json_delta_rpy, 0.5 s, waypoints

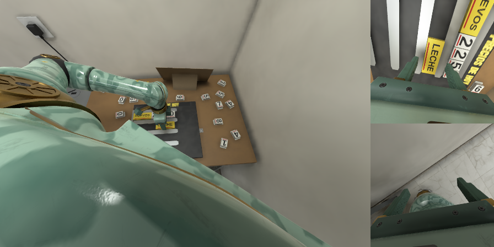R 55 -313 562, -3 -39 -92, -96 -23 13, 110. L 290 278 865, 0 -1 -100, 81 59 0, 63. Base. Head 32 63. Camera 100 34 1415, 39 24 -89, 53 -85 0

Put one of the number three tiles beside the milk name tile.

{"right": {"position": {"x": 0.0, "y": -0.1, "z": 0.0}}, "left": {"position": {"x": 0.3, "y": -0.2, "z": -0.4}, "rotation": {"roll": -0.2, "pitch": -0.1, "yaw": -0.1}}, "base": {"forward": 37.4, "left": -8.7, "turn_left": -7.3}}
